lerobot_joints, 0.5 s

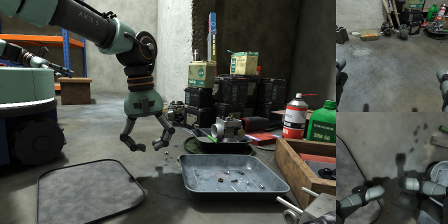R joints -19 29 93 23 -68 38, 331 -422 64, 11 -9 -99, 81 -56 14, 17, tips 0 -18 130, 12 16 131, -12 16 131. L joints -33 38 104 114 -30 -3, 405 261 224, 69 -61 -39, -66 -75 0, 126, tips 0 75 145, 12 -74 147, -12 -74 147. Torso joints 132. Camera 16 -761 251, 73 66 -20, 67 -74 3
{"right_j1.pos": -18.6, "right_j2.pos": 29.3, "right_j3.pos": 93.2, "right_j4.pos": 23.0, "right_j5.pos": -68.2, "right_j6.pos": 38.2, "right_grip.pos": 13, "right_thumb_x.pos": 0.0, "right_thumb_y.pos": -17.5, "right_thumb_z.pos": 129.8, "right_index_x.pos": 11.5, "right_index_y.pos": 16.1, "right_index_z.pos": 130.6, "right_middle_x.pos": -11.5, "right_middle_y.pos": 16.1, "right_middle_z.pos": 130.8, "left_j1.pos": -32.6, "left_j2.pos": 37.6, "left_j3.pos": 104.0, "left_j4.pos": 114.4, "left_j5.pos": -30.0, "left_j6.pos": -3.0, "left_grip.pos": 100, "left_thumb_x.pos": 0.0, "left_thumb_y.pos": 75.2, "left_thumb_z.pos": 145.4, "left_index_x.pos": 11.5, "left_index_y.pos": -74.1, "left_index_z.pos": 146.5, "left_middle_x.pos": -11.5, "left_middle_y.pos": -74.1, "left_middle_z.pos": 146.5, "t1.pos": 132.3}

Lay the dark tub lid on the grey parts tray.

{"right_j1.pos": -17.2, "right_j2.pos": 23.2, "right_j3.pos": 91.6, "right_j4.pos": 24.0, "right_j5.pos": -76.6, "right_j6.pos": 16.3, "right_grip.pos": 13, "right_thumb_x.pos": 0.0, "right_thumb_y.pos": -18.1, "right_thumb_z.pos": 130.0, "right_index_x.pos": 11.5, "right_index_y.pos": 16.2, "right_index_z.pos": 130.5, "right_middle_x.pos": -11.5, "right_middle_y.pos": 16.0, "right_middle_z.pos": 130.8, "left_j1.pos": -32.6, "left_j2.pos": 37.6, "left_j3.pos": 104.0, "left_j4.pos": 114.4, "left_j5.pos": -30.0, "left_j6.pos": -3.1, "left_grip.pos": 100, "left_thumb_x.pos": 0.0, "left_thumb_y.pos": 75.2, "left_thumb_z.pos": 145.4, "left_index_x.pos": 11.5, "left_index_y.pos": -74.1, "left_index_z.pos": 146.5, "left_middle_x.pos": -11.5, "left_middle_y.pos": -74.1, "left_middle_z.pos": 146.5, "t1.pos": 132.3}
